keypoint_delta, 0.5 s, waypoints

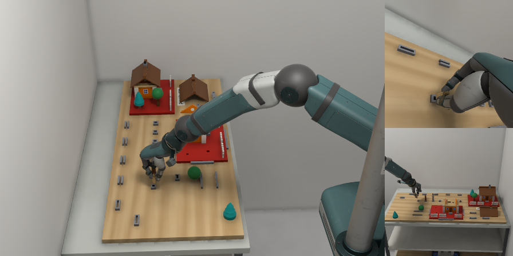R -123 1043 1174, 0 100 0, -88 0 47, 1, tips 15 34 125, 16 56 126, 6 44 71. Base. Camera 1118, 0 59 81, 100 1 0

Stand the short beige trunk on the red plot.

R562478399497499503505499498t500504500i501496499m500500499 B500500500
